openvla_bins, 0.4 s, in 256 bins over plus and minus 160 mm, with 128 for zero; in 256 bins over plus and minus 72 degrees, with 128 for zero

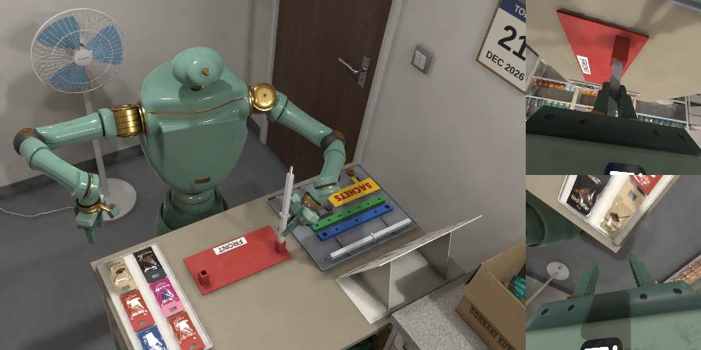R -519 178 1721, -6 71 70, -16 69 -71, 55. L 68 187 1855, -66 72 21, 49 63 -59, 16. Base. Camera 1543, 7 -71 -70

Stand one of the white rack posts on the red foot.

128 128 128 128 128 128 127 128 133 133 128 128 128 0 128 128 128
